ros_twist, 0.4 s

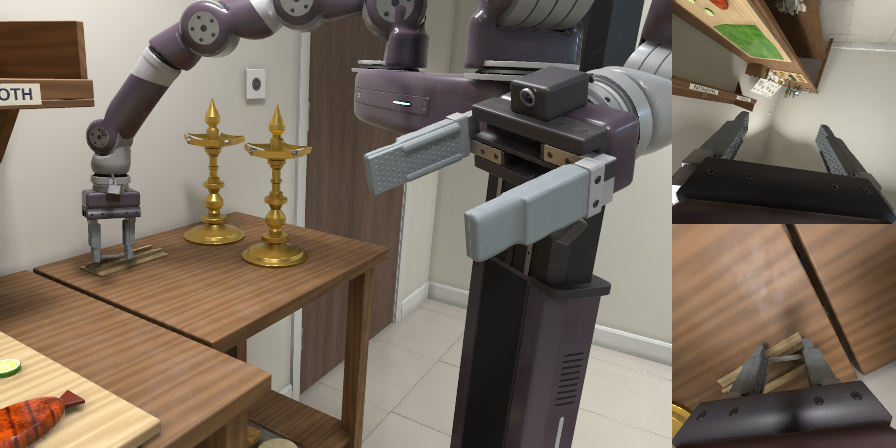R 544 -348 40, 4 7 -100, 95 31 6, 49. L 293 429 331, 94 13 -31, -18 98 -13, 94. Base. Camera 447 713 403, -31 -91 -28, -95 30 5

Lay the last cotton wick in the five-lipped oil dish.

right_twist: {linear: {x: 0.020, y: -0.018, z: 0.008}, angular: {x: 0.22, y: -0.10, z: -1.00}}
right_gripper: {position: 0.046}
left_twist: {linear: {x: 0.000, y: 0.000, z: 0.000}, angular: {x: 0.00, y: 0.00, z: 0.00}}
left_gripper: {position: 0.094}
cmd_vel: {linear: {x: 0.000, y: 0.000}, angular: {z: 0.000}}
